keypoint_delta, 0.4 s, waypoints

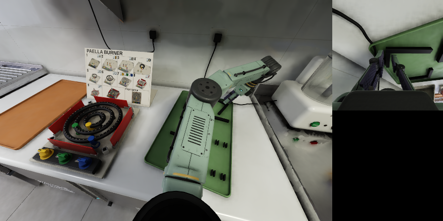R 361 448 570, -28 93 26, -69 -1 -72, 20. Base. Head 11 43. Camera 487, 0 68 73, 100 0 0

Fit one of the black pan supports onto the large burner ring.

R497510502500499501500500501 E499500
